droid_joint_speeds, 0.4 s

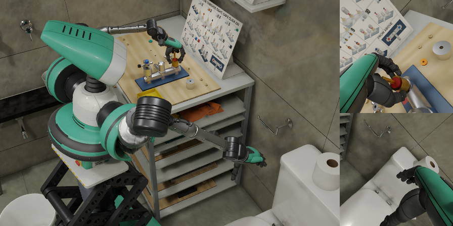R joints 24 147 -51 128 -2 12 124, 361 -468 933, 0 0 -100, 100 0 0, 96, tips 15 -12 123, 21 106 124, 4 106 125, -13 107 122, -28 104 102. L joints 104 57 -93 92 84 -55 13, 618 236 933, -1 1 -100, -92 40 2, 33, tips 16 -23 125, 24 -71 126, 6 -70 125, -10 -39 64, -22 -39 57. Torso joints 202. Base. Camera -406 -1041 2045, 45 59 -67, 77 -63 -4

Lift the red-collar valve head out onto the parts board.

[0.00, 0.00, 0.00, 0.00, 0.00, 0.00, 0.00, 0.00, 0.000, 0.000, 0.000, 0.000, 0.000, 0.000, 0.000, 0.000, 0.000, 0.000, 0.000, 0.000, 0.000, 0.000, 0.000, -0.30, -0.39, 0.45, -0.97, 1.18, -0.71, -2.63, 0.67, 0.000, 0.000, 0.000, 0.000, 0.003, 0.000, 0.000, 0.000, 0.000, 0.000, -0.002, 0.003, 0.000, 0.000, 0.005, 0.000, 0.000, 0.000, 0.000]
